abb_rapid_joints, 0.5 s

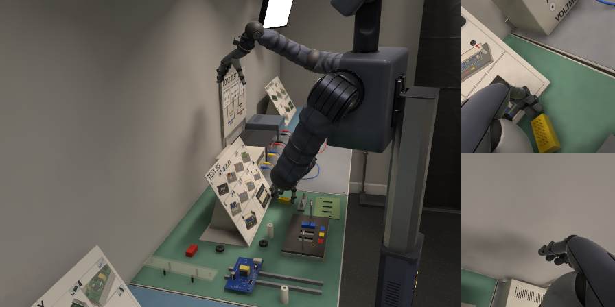R joints 87 34 -61 95 -122 96 -129, 611 -148 511, 0 0 -100, 100 0 0, 96, tips 15 -12 123, 21 106 124, 4 106 125, -13 107 122, -28 104 102. L joints 30 -8 -89 69 -8 -74 87, 382 -166 22, 0 0 -100, -100 9 0, 62, tips 15 -9 124, 23 -86 125, 7 -86 126, -10 -40 66, -21 -39 60. Torso joints 930. Base. Camera -251 1221 822, 50 -78 -36, -85 -53 -5
T_ROB_R: MoveAbsJ [86.8,33.8,-61.1,95.3,-122.2,96.0,-128.8], vmax, fine, tool0;
T_ROB_R: g_MoveTo 96.0;
T_ROB_R: Set_thumb [15.0,-12.0,123.1];
T_ROB_R: Set_index [21.1,105.6,124.2];
T_ROB_R: Set_middle [4.0,106.2,125.3];
T_ROB_R: Set_ring [-12.5,106.7,121.6];
T_ROB_R: Set_little [-28.1,104.4,102.2];
T_ROB_L: MoveAbsJ [29.7,-8.4,-88.9,69.0,-7.6,-74.2,86.7], vmax, fine, tool0;
T_ROB_L: g_MoveTo 62.0;
T_ROB_L: Set_thumb [15.1,-8.6,124.2];
T_ROB_L: Set_index [23.4,-85.5,125.2];
T_ROB_L: Set_middle [6.6,-85.6,125.6];
T_ROB_L: Set_ring [-9.6,-40.5,66.3];
T_ROB_L: Set_little [-21.5,-38.8,59.8];
Set_torso [930.0];
Set_base [0.0,0.0,0.0];

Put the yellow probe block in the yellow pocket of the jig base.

T_ROB_R: Set_thumb [14.9,-11.9,123.1];
T_ROB_L: MoveAbsJ [29.7,-8.4,-88.9,69.2,-7.6,-74.3,86.7], vmax, fine, tool0;
T_ROB_L: g_MoveTo 49.2;
T_ROB_L: Set_thumb [15.1,-15.4,124.2];
T_ROB_L: Set_index [23.4,-78.1,125.2];
T_ROB_L: Set_middle [6.6,-78.6,125.6];
T_ROB_L: Set_ring [-9.6,-40.6,66.0];
T_ROB_L: Set_little [-21.3,-38.8,59.8];
Set_base [-0.1,0.0,0.0];
